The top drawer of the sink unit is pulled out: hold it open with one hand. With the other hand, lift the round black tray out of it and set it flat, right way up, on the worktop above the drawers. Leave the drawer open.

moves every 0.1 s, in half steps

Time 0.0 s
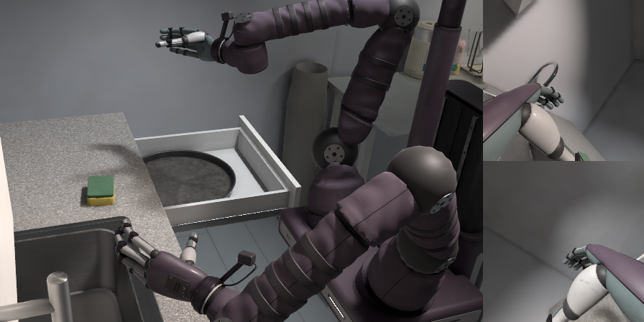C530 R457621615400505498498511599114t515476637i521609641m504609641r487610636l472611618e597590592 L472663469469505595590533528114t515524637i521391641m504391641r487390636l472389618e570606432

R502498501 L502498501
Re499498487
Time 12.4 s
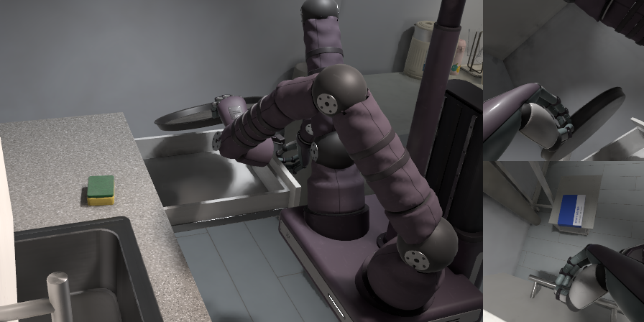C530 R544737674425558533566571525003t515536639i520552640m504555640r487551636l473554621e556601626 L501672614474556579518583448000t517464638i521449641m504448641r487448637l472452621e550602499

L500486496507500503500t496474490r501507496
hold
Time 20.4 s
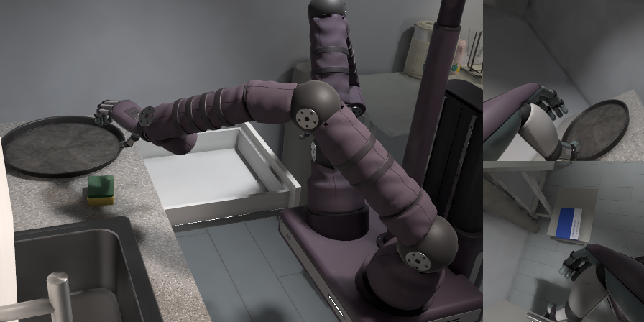C530 R570725683426558532566571524055t515507639i521577640m504577640r487578636l473580620e561599623 L431672584448572546555569453055t515493640i521423640m504423640r487423636l472420620e540611500

hold
hold
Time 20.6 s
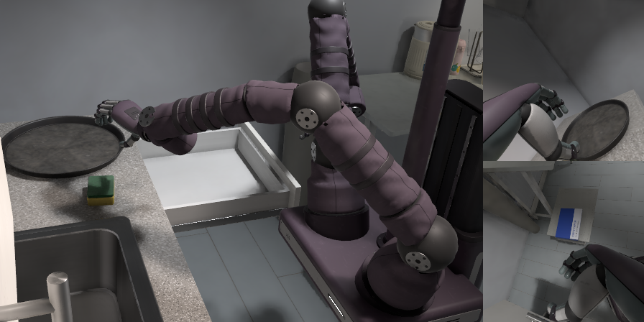C530 R570725683426558532566571524055t515507639i521577640m504577640r487578636l473580620e561599623 L431672584448572546555569453055t515493640i521423640m504423640r487423636l472420620e540611500

hold
hold
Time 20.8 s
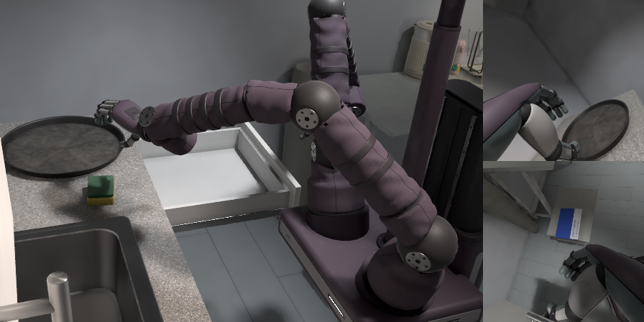C530 R570725683426558532566571524055t515507639i521577640m504577640r487578636l473580620e561599623 L431672584448572546555569453055t515493640i521423640m504423640r487423636l472420620e540611500

hold
hold
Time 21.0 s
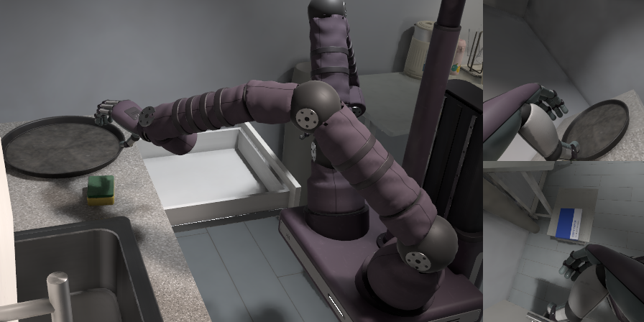C530 R570725683426558532566571524055t515507639i521577640m504577640r487578636l473580620e561599623 L431672584448572546555569453055t515493640i521423640m504423640r487423636l472420620e540611500

done
